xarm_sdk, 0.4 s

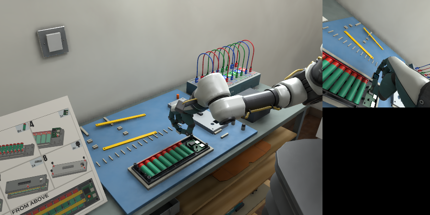R 313 -423 67, 0 -1 -100, 64 -77 1, 7, tips 18 31 107, 18 62 108, 6 45 63, -10 43 56, -22 42 51. Base. Camera 356 305 595, 2 -86 -51, -100 -2 -1
arm.set_servo_cartesian([313.4, -422.9, 67.4, 179.6, 0.1, 39.5])
arm.set_gripper_position(64)
arm.move_thumb(18.2, 30.9, 106.6)
arm.move_index(18.1, 61.6, 108.3)
arm.move_middle(6.2, 44.7, 62.7)
arm.move_ring(-10.4, 43.3, 55.6)
arm.move_little(-22.1, 42.0, 50.7)
base.move(0.0, 0.0, 0.0)

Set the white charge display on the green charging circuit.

arm.set_servo_cartesian([270.7, -414.0, 48.5, 180.1, 0.1, 40.0])
arm.set_gripper_position(0)
arm.move_thumb(18.3, 35.1, 104.6)
arm.move_index(19.1, 55.6, 105.6)
arm.move_middle(6.2, 44.8, 62.6)
arm.move_ring(-10.2, 42.7, 55.8)
arm.move_little(-21.6, 41.9, 50.7)
base.move(0.1, -0.2, 0.0)
